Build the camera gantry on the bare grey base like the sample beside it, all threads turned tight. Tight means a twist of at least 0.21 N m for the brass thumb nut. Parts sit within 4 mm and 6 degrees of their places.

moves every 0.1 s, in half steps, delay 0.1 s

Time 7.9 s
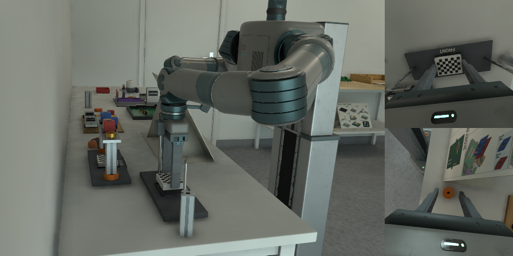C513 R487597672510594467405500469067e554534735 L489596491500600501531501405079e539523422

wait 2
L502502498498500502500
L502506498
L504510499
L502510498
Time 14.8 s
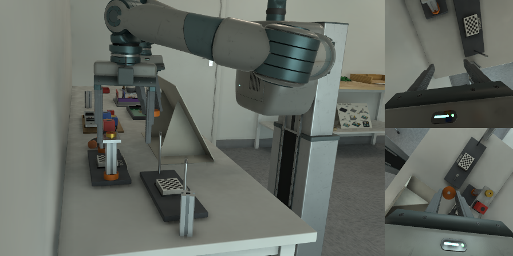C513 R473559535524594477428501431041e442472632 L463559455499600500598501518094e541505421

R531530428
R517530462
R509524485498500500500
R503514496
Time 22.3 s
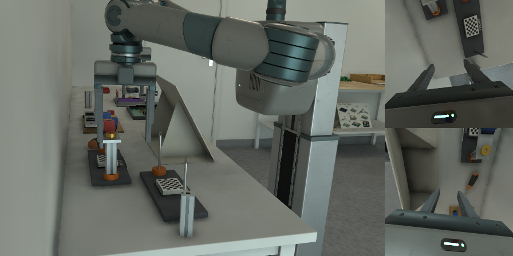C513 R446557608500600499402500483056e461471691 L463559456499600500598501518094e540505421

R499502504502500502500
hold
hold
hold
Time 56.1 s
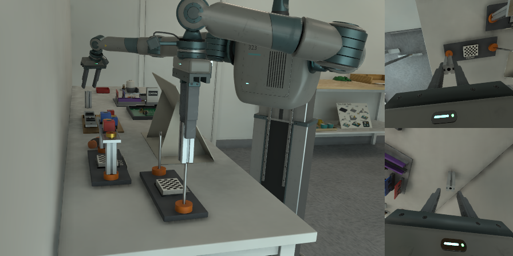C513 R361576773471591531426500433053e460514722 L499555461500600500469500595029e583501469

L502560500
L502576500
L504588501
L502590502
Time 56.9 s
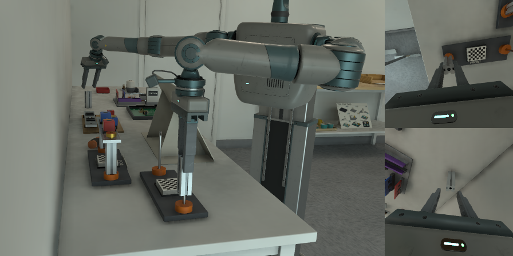C513 R361576773471591531426500433053e460514722 L499577461500600500469501595029e584513469

L502522500
hold
hold
hold
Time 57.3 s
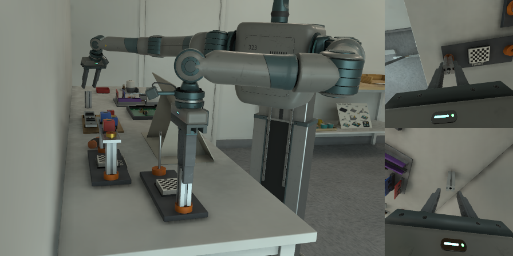C513 R361576773471591531426500433053e460514722 L499582461500600500469500595029e584516469

R501514496500496500500 L502500502500500500515
R499532494500494500500
R499554494500494500500
R503568496 L504494501
R502560498 L504474501
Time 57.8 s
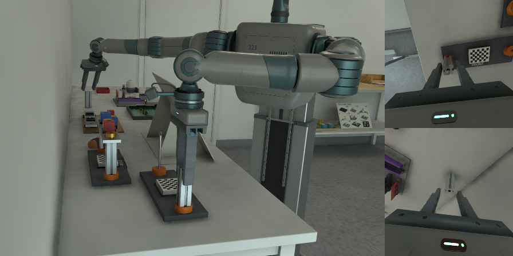C513 R360580772471591531427500431053e460516722 L498583461500600500469500595044e583516469

R504546499 L504450499
L504418499
R504510499500498500460 L507398495500498500500
R504502499500498500460 L525398484500494500500
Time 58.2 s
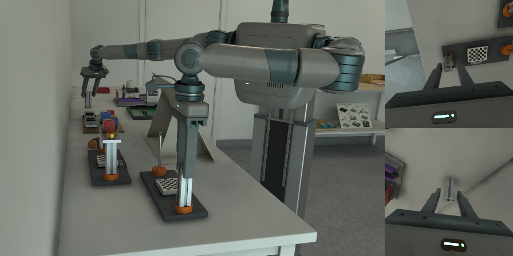C513 R360589772471591531428500431053e460519721 L499577461500600500469500595044e584512469

R504498501500500500460 L549412466500486500500
R504498499500500500490 L575436444502474500500
R504496499500500500490 L594452429502462500500
R504484499500500500490 L607464419502454500500
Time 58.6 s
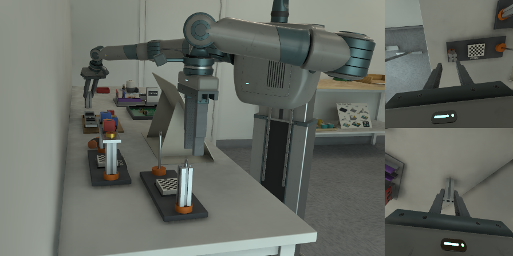C513 R360590772470591530428500430030e460519721 L503564458500600499465501594044e589505467

R505468495 L614472416500450500500
R510452475e519488518 L616478415500448500500
R517444450 L617480413500448500500
R527446415 L617482413500448500500
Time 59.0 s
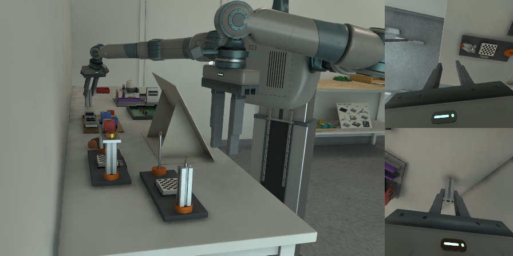C513 R361587771471591530428500430030e461518722 L521558444500600500440500580044e603503463

R536452388 L617484413500448498500
R541462369e555488536 L614490414500454498500
R543472359e544496526 L605498421500460500500
R545478358 L582510439500472500500
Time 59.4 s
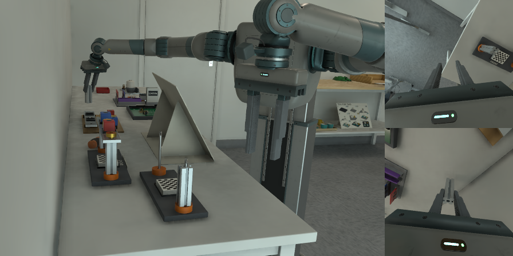C513 R365579756470590531428501430030e470515729 L539555430500600501420500560044e617502461

R545482356 L558518459
R545484356e507494505 L532518477
R545484356e498500500
R545484356
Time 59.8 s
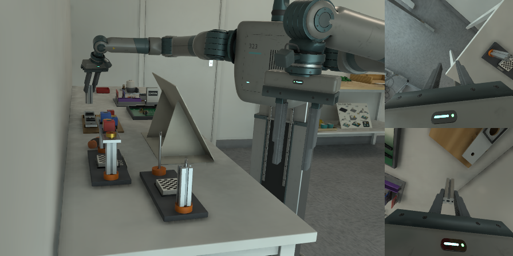C513 R372576733470590531428500430030e475514732 L549558422500600501414499550044e624503461

R546484354
R547484356e474498485
R548484354e465500480
R547484356e458502474
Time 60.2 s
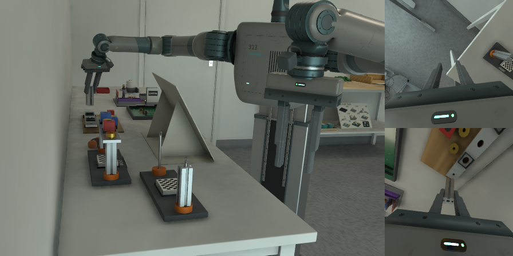C513 R378574713470590531428500430030e474513731 L550558421500600501414500550044e624503461

R547484356
R549486356
R550486354e435492456
R551486357e428496447
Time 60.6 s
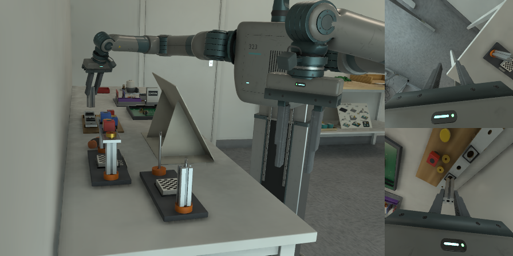C513 R386572688470590531428500430030e467513727 L550558421500600501414500550044e624503461

R551486357
R551486357
R551486357
R553488359
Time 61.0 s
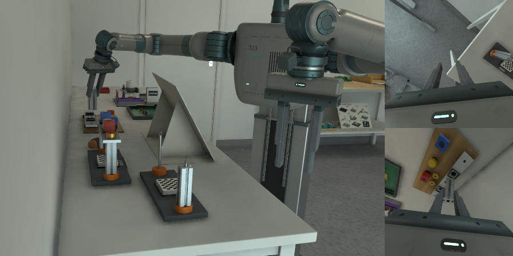C513 R393570665470590531428500430030e456512719 L550558421500600501414500550044e624504461

R553486359498498500500
R557484360498494500500
R561482360498488500500
R566480363500480498500
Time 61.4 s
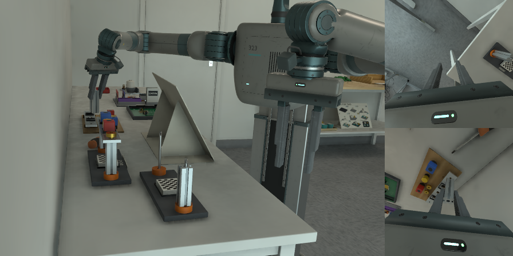C513 R401568643470590530429500430030e443509705 L550558421500600501414500550044e624504461

R570478368500472498500
R575474371500466500500e440482392
R583472374500464500500e444478389
R590468380500462500500e447472385
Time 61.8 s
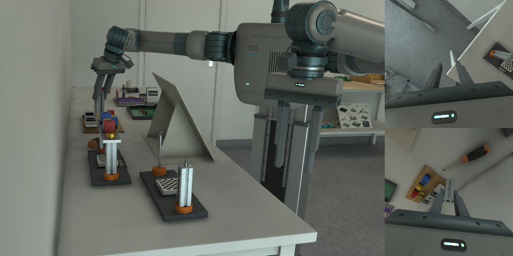C513 R411566622466591526439500421030e432508689 L550558421500600501414500550044e624504461

R595466385500462500500
R598462389500462500500
R600462392500462498500
R600464390500462498500e470444355
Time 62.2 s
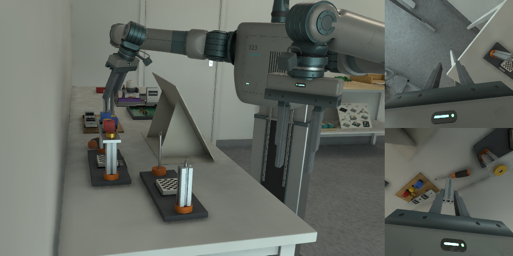C513 R426561603461590519456500410030e424503671 L550558421500600501414500550044e624504461

R599466385498462498500e481420355
R596466383498462500500e493400351
R592466382500462500500e508390347
R588468379500462500500e518400349
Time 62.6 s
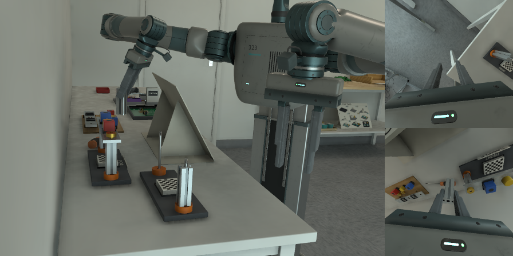C513 R441556585459591510476500403030e421493648 L550558421500600501414500550044e624503461

R584470377500462500500e526416352
R581472372498462500500e531438357
R580472370498460498500e536454364
R578472369498460498500e541466369
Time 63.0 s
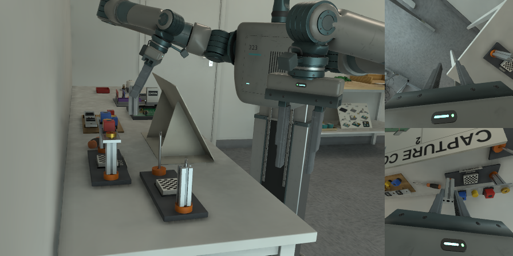C513 R454551565457590502496500400030e424478624 L550558421500600501414500550044e624503461

R578474369498460500500e542474375
R578476367498464500500e548478376
R576478369498466500500
R575482373498472500500
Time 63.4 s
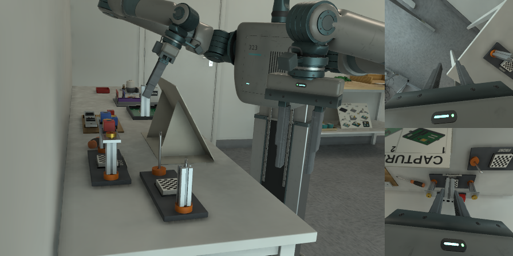C513 R466547544458591493518500402030e431473604 L550558421500600501414500550044e625503461

R569492382498480500500
R555508408498488500500
R538522435
R520526467498496500500
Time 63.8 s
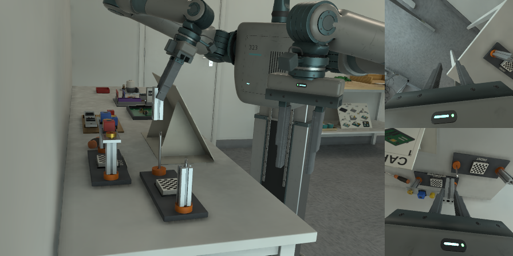C513 R477546525460591488530500404030e439472587 L550558421500600501414500550044e625503461

R508522487
R502514498
R502508502
hold
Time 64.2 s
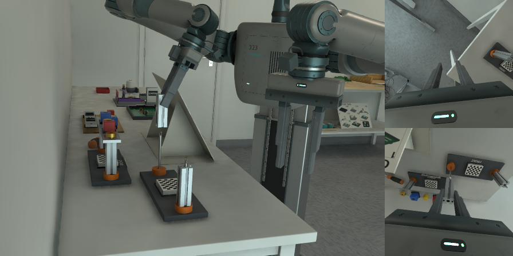C513 R480550520460591487531500405030e441474582 L550558421500600501414500550044e625503461

hold
hold
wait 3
R499498504 L499498506
R497498506 L497498506
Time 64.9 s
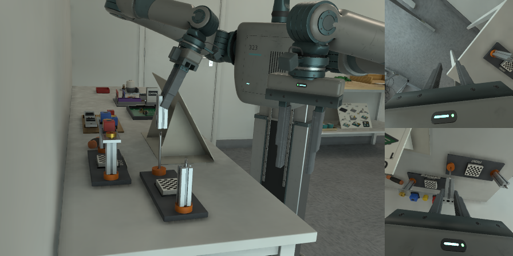C513 R480550520460591487531500405030e441475582 L550558421500600501414500550044e625503461

hold
hold
hold
hold
R502500502
